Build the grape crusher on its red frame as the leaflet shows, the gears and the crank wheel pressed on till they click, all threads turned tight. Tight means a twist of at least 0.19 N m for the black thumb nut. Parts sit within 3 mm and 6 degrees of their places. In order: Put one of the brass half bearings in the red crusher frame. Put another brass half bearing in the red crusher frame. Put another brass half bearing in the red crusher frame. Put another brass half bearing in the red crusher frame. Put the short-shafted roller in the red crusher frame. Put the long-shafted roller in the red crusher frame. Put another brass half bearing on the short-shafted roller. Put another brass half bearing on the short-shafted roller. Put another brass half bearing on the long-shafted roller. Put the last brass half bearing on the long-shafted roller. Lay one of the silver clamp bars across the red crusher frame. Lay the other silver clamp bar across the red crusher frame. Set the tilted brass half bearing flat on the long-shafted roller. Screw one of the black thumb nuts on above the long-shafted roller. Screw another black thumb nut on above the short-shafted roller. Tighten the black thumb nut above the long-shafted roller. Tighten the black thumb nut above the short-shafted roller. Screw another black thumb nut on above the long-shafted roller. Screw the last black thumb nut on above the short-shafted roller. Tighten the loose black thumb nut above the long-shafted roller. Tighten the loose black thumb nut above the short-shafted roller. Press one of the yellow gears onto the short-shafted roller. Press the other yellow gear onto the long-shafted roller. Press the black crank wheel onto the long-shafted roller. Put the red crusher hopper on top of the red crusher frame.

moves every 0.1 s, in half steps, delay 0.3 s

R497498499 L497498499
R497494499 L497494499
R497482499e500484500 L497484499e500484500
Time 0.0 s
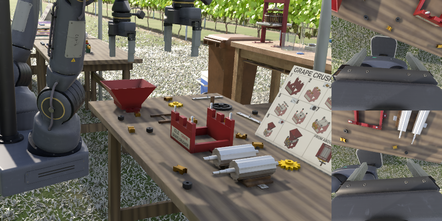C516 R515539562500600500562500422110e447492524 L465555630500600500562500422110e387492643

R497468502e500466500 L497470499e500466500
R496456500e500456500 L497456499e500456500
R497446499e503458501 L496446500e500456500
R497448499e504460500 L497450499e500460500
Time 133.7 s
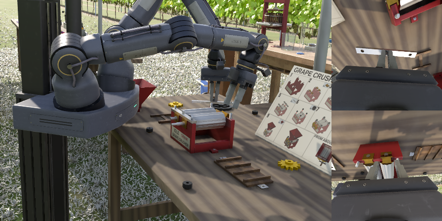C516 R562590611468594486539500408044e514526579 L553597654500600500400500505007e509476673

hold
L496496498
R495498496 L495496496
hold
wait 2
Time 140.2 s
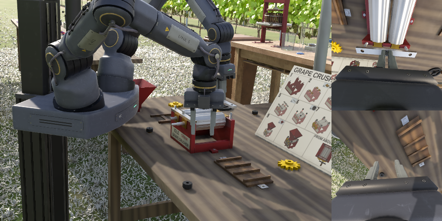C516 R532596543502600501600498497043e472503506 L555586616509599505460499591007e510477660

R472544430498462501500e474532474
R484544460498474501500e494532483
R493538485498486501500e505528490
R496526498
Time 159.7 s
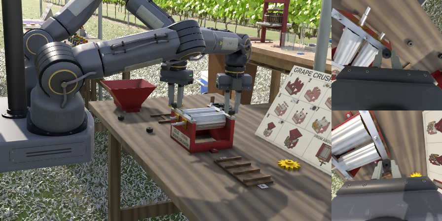C516 R562593601500600500600500499022e516526538 L514593618500600500422500563023e453489637

R498498501500620500500e497498507
R500498500499620498500
R500498500500616500500
R500498500500620500500
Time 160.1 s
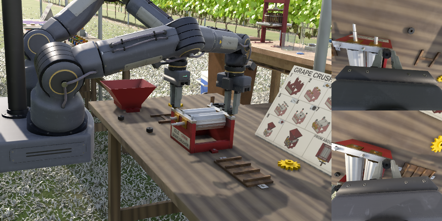C516 R562593601500600500562500421022e515524538 L514593618499600500454500589023e453492641

R500498500499618498500e497498507
R500498500499618498500
R500498500500616500500
R500498500500618500500
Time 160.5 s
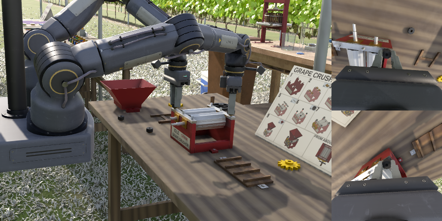C516 R562593601500600500478500403022e515522539 L514593618499600500454500589023e453492641

R499498498500616500500
R499498498500620500500e496496509
R499498498500620500500
R499498498500610500500
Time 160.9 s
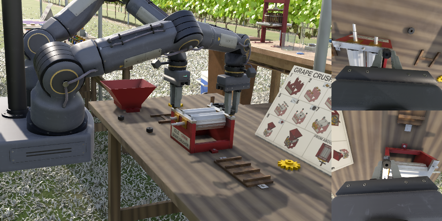C516 R562593601500600500411500455022e514520540 L514593618499600500454500589023e453491641

R499498498500566500500
R497498499500524500500
hold
hold
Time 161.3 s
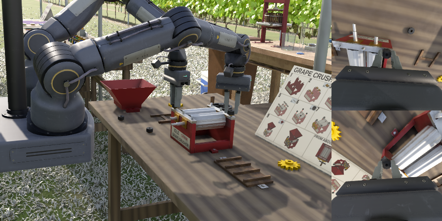C516 R562593601500600500406500535022e512518542 L514593618499600500454500589023e453492641

R497498499500490500511 L500502500499492498510
R497498499500472500500 L500502500500476500500
R499498498500436500500e506516498 L500502500500438500500e506490475
R499498498500402500500 L497500499500402500500
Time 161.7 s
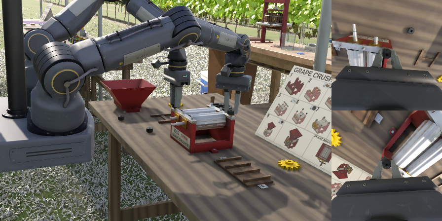C516 R562593601500600500408500539022e512518542 L514593618499600500454500589023e453491641

R499498498500386500500 L496494498502388499500
R496498498500384500500 L497496499502386499500
R496500498500384500500e507514496 L497498499500388500500
R497500499500384500500 L499498498500386500500
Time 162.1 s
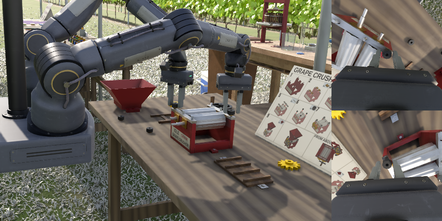C516 R562593601500600500401500483033e513519541 L514593618499600500414499552033e454489637

R497500499500382500500 L499498498500384500500
R499498498500382500500e506518498 L497500499500384500500
R499498498500380500500 L497500499501384502500
R499498498500382500500 L497498499501386502500
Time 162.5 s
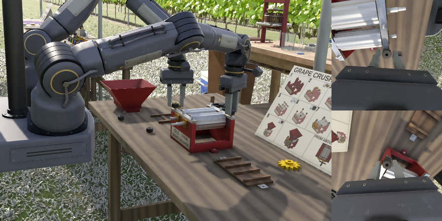C516 R562593601500600500449500414033e514521540 L514593618500600500405500469033e454486630

R497498499500382500500 L498498501502386499500
R497498499500384500500 L497500499502386499500
R497498499500384500500e503516498 L499500498500386500500
R496500498500382500500 L499498498500386500500
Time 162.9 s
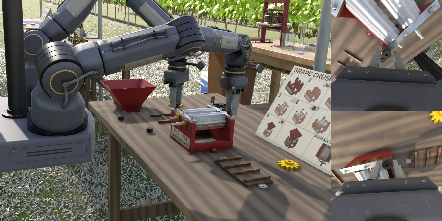C516 R562593601500600500536500407033e515523539 L514593618499600500463500407033e455483621

R497500499500382500500 L497498499500386500500
R497498499502382499500 L497498499500384500500
R497498499502382499500e505514497 L497498499500384500500
R499498498500380500500 L497498499500384500500
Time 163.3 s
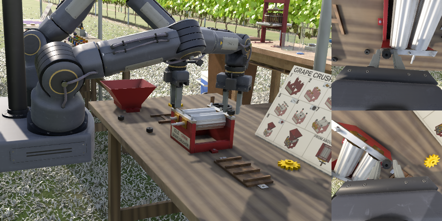C516 R562593601499600500595501469033e516525538 L515593617500600500547500412033e456482612

R497500499500384500500 L497500499500388500500
R497498499502382499500 L498500501500386500500e512516448
R497498499501382497500 L497500499501386502500
R499498498499382498500 L499498498501386502500
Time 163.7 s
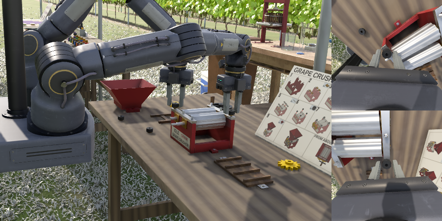C516 R562593601499600500584501554033e516527537 L514593618500600500598500479033e457483603

R498498501500380500500e502516503 L500498500502384499500
R498498501500382500500 L498498501502384499500
R496500498500382500500 L497500499500384500500
R496498500500390500500 L497500499500386500500
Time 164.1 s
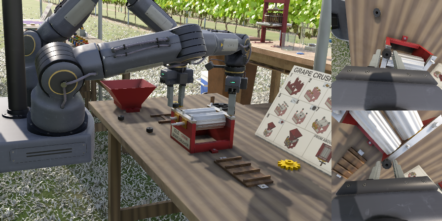C516 R562593601500600500511500599033e517528537 L514593618499600500579501561033e458486592

R497498499500434500500 L497498499502388499500
R497498499500474500500 L497498499500392500500
L497500499500434500500
L498500501
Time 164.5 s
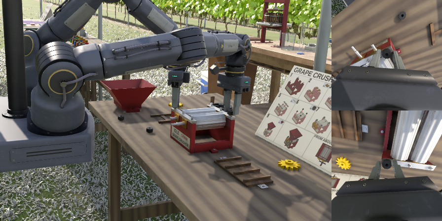C516 R562593601500600500435500576033e517529536 L514593618500600500504500600033e460490582

hold
L498498501500500500500
hold
hold
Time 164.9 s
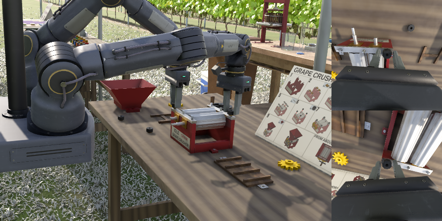C516 R562593601500600500432500573033e517529536 L514593617500600500464500593033e460494577

R497498499500510500467 L497498499500510500467
R497498499500526500500 L497498499500526500500
R498498501500562500500e499506506 L497500499500560500500
R498498501500598500500 L497500499500594500500
R497500499500616500500 L497500499500610500500
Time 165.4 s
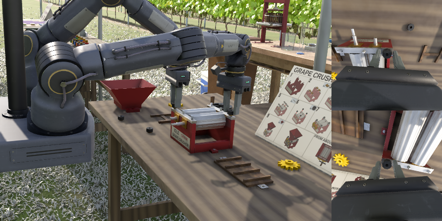C516 R562593601500600500436500577033e517529536 L515593617500600500469500595033e460494578

R497500499499618498500 L497500499500612500500
R497500499499618498500e500500507 L497500499498610501500
R497500499500618500500 L497500499498610501500
R497500499500616500500 L497500499497610499500
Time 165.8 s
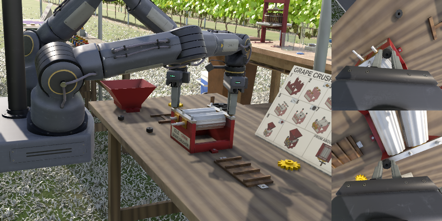C516 R562593601500600500503500600022e517529537 L514593618499600500537500593024e459490584

R497500499500618500500 L497500499497612499500e498490542
R498500501500620500500 L497500499498612501500
R498500501500620500500e498502508 L497500499498612501500
R498500501500618500500 L497500499498612501500
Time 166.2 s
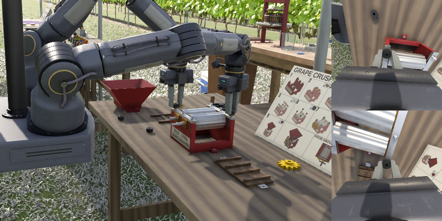C516 R562593601500600500579500561022e517527537 L514593618500600500594500535024e458485593

R498500501500616500500 L497500499498608501500
R497500499500618500500 L497500499498610501500
R498500501500620500500e497498507 L497500499498612501500
R498500501500620500500 L497500499498612501500
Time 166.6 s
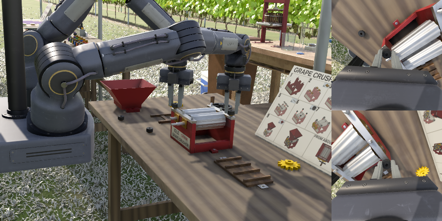C516 R562593601500600500597500477022e516526537 L514593618500600500589500454024e457483602

R498500501500618500500 L497500499498610501500
R500500500500616500500e497500507 L499500498500610500500
R500500500500618500500 L499500498500612500500
R499500498500620500500 L499500498498612501500
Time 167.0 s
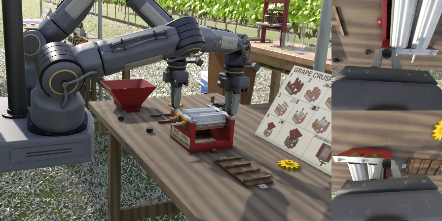C516 R562593601500600500543500410022e515524538 L514593618500600500524500403024e456482612

R498500501500618500500 L497500499500610500500
R498500501500618500500e495498508 L497500499500612500500
R498500501500616500500 L497500499498610501500
R499500498500618500500 L499500498498610501500
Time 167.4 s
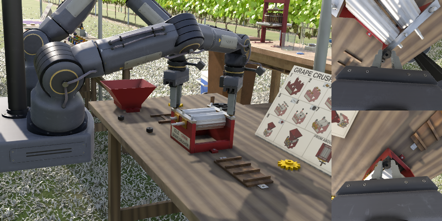C516 R562593601500600500457500410022e514522539 L514593618500600500444500417024e455484621

R499500498500620500500e497498507 L499500498500612500500
R499500498500618500500 L499500498498610501500
R497500499500610500500 L497500499498612501500
R498500501500568500500 L497500499500610500500
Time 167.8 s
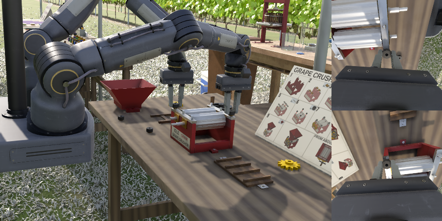C516 R562593601500600500403500476022e513520541 L514593618500600500401500487024e454486630

R497500499500524500500 L497500499500610500500
L499500498498610501500
L499500498498610501500
L499500498500612500500
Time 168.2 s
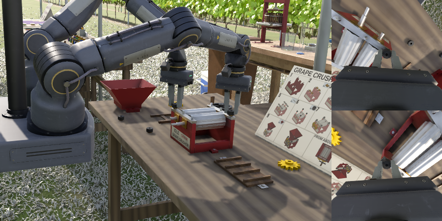C516 R562593601500600500408500539022e512519542 L514593618500600500424500565024e454489637

L497500499500602500500
L497500499500564500500
L497500499500522500500
hold
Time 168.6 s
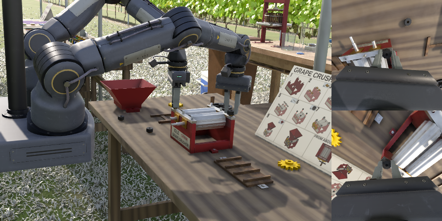C516 R562593601500600500408500539022e512518542 L514593618500600500497500600024e453493644

hold
R499500498500490500511 L499500498500490500510
R497500499500474500500 L499500498500474500500
R497500499500438500500 L499500498500440500500
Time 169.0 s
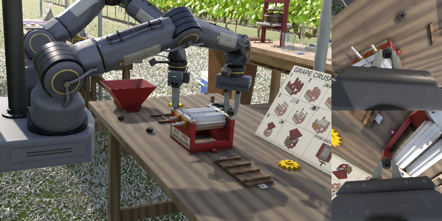C516 R562593601500600500408500539022e512518542 L514593618500600500516500599024e453495646

R497500499500402500500e507516496 L497500499500406500500
R499496498500388500500 L497498499500392500500e503480467
R499496498500382500500 L499496498500388500500
R499498498500380500500 L499496498502388499500
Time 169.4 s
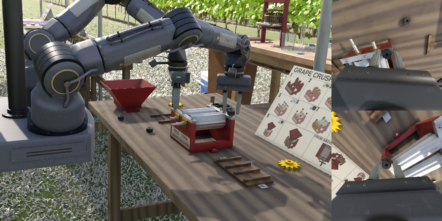C516 R562594601500600500400500506033e513519542 L514594618499600500483500599034e453494644

R497498499500380500500 L497498499500388500500
R499498498500380500500e507518496 L499500498500388500500
R497498499500382500500 L500500500501388502500
R498500497500382500500 L499498498501388502500
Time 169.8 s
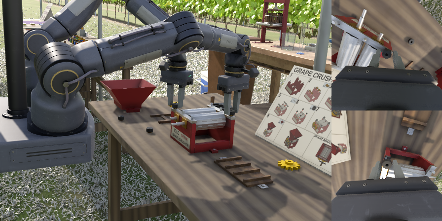C516 R562594601500600500432500427033e514521540 L514593618500600500416500554034e453489637

R497498499500382500500 L497498499502390499500
R497498499500382500500 L497498499502390499500
R497498499500384500500e504516500 L497498499500390500500
R499498498500382500500 L497500499500390500500
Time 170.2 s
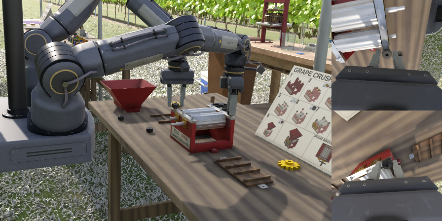C516 R562594601500600500515500401033e515523539 L514594618499600500404499472034e454486630

R499500498500384500500 L499500498500392500500
R497498499500382500500 L499498498500390500500
R497498499500382500500 L497498499501388502500
R497498499500384500500e504516500 L497498499501390502500e509498451
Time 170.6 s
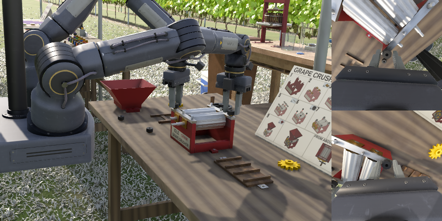C516 R562593601500600500586500449033e516525538 L514594618500600500456500410034e455484623

R497500499500382500500 L499498498502390499500
R497500499500382500500 L499498498502388499500
R499498498500382500500 L497500499500388500500
R497498499500382500500 L498500501500390500500
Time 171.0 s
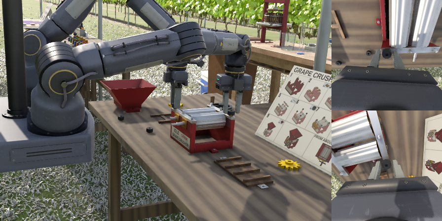C516 R562593601500600500594500534033e516527537 L514593618499600500537500407034e456483613

R497498499500382500500e502514499 L498500501500390500500
R497498499502384499500 L497498499500392500500
R497500499500382500500 L497498499500390500500
R497498499500384500500 L497498499502390499500
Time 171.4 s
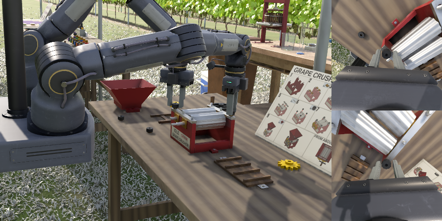C516 R562594601500600500533501595033e517528537 L514594618499600500594501466034e457483604

R497498499500390500500 L497500499501388502500
R499498498500430500500e500510500 L497500499500388500500
R497498499500474500500 L497498499502388499500
L497498499502390499500
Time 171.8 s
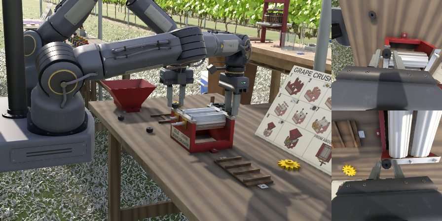C516 R562594601500600500449500586033e517529537 L514593618500600500588500547034e458485594

L497500499500390500500
L498500501500392500500
L498498501500396500500e510532460
L497498499500434500500
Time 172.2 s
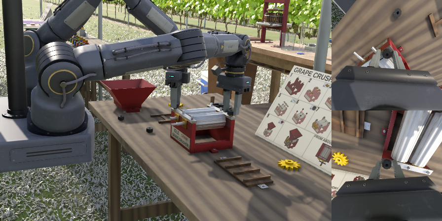C516 R562594601500600500432500573033e517530537 L514593617500600500523500597034e459489585

hold
L498500501500498500500
hold
R497498499500500500467 L497498499500502500467
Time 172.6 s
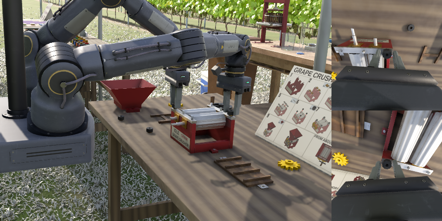C516 R562594601500600500432500573033e517530536 L514593617500600500464500593034e460494577

R497498499500508500500 L497498499500510500500
R497498499502524499500 L497498499500524500500
R498498501502562499500 L498498501500560500500
R498500501500600500500 L498498501500594500500
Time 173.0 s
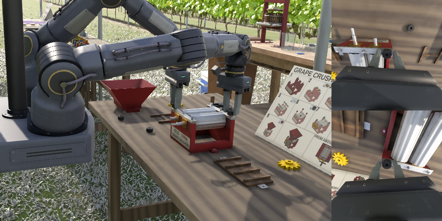C516 R562594601499600500432500574033e517530536 L514593617500600500466500594034e461494577

R498500501500618500500e498498508 L500498500499610498500
R498500501500618500500 L499498498499610498500
R497500499500618500500e500502504 L499498498500612500500
R497500499500616500500 L499498498498610501500
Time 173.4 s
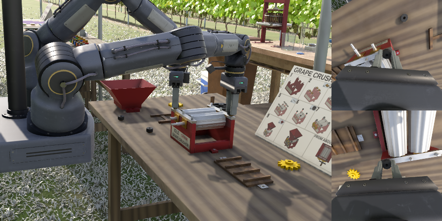C516 R562594601500600500481500598023e517529537 L514594618499600500517500599023e460491581

R497500499500618500500 L499498498497610499500
R498500501500616500500 L499498498497610499500
R498500501500616500500e498500508 L499498498498610501500
R497500499500618500500 L499498498498612501500
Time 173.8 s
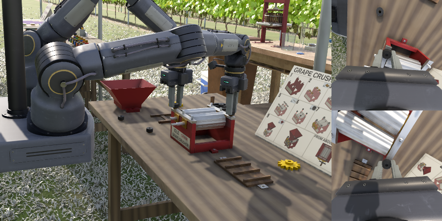C516 R562594601500600500564500577023e517528536 L514594618499600501585500553023e459487590

R497500499500618500500 L499498498498610501500
R497500499500618500500 L499498498498610501500
R498500501500620500500e498504508 L497498499498612501500
R498500501500618500500 L497498499498610501500
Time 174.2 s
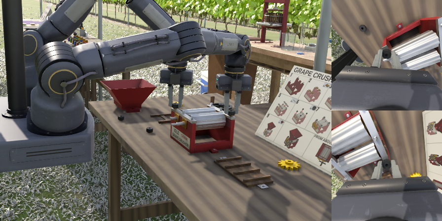C516 R562594601500600500600500499023e516526537 L514594618500600500596500473023e457484601

R497500499500618500500 L497498499498612501500
R499500498500618500500 L497498499498610501500
R499500498500618500500 L497498499497610499500
R499500498500618500500e497498507 L497498499497610499500
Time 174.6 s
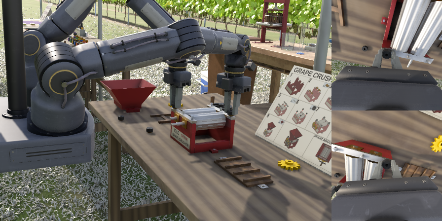C516 R562594601500600500562500422023e516525538 L514594618499600500544501410023e456483610

R497500499500618500500 L497498499498612501500
R498500501500618500500 L497500499498612501500e500510533
R498500501500618500500 L497500499498610501500
R497500499500618500500e497498507 L497500499498610501500
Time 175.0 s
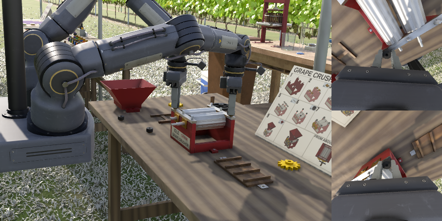C516 R562594601500600500478500402023e515523539 L514594618500600500462500407023e455483620

R499500498500616500500 L497500499498610501500
R497500499500618500500 L497500499498610501500
R498500501499618498500e496498509 L498500501500610500500
R498500501499610498500 L498500501500612500500
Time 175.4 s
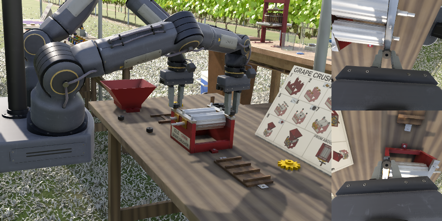C516 R562594601500600500410500456023e514521540 L514594617500600500406500467023e454485627

R497500499500566500500 L498500501500610500500
R499500498500524500500 L498500501500610500500
L500500500500610500500
L500500500500610500500
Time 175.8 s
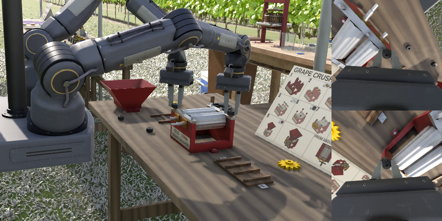C516 R562594601500600500406500535023e513519541 L514594618500600500412500548023e454488635

L500500500500612500500
L500500500498604501500
L500498500498566501500
L500498500499524498500
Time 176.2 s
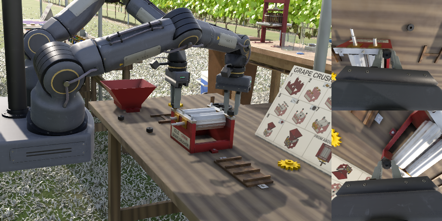C516 R562594601500600500408500539023e513519541 L514594618500600500476500597023e454492642

hold
hold
R498500501500490500510 L499498498500488500510
R498500501500474500500 L499498498500472500500
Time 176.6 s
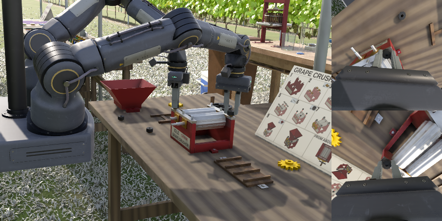C516 R562594601500600500408500539023e513519541 L514594618500600500516500599023e453495646

R498500501500438500500 L499498498500438500500
R497500499500402500500 L499498498500406500500
R498498497500386500500 L499498498500392500500
R498496497500384500500e507516493 L497498499500392500500
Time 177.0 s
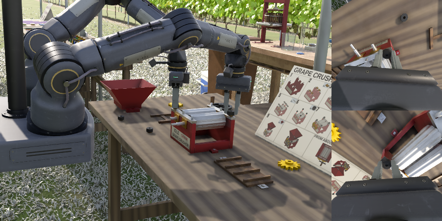C516 R562594601500600500403500525029e513519542 L514594618499600500501500600023e453494645

R497496499500382500500 L497498499502390499500
R497498499501384502500 L497500499502390499500
R497498499501382502500 L499500498500390500500
R499500498500382500500 L499498498500390500500
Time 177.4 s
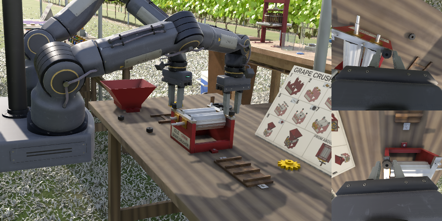C516 R562594601500600499418500443033e514521540 L514594618500600500428500570033e454491640

R497500499500384500500e505518497 L499498498500390500500
R497498499500382500500 L497498499501390502500
R497498499500382500500 L497498499501388502500
R497498499500382500500 L497500499500388500500e508490457
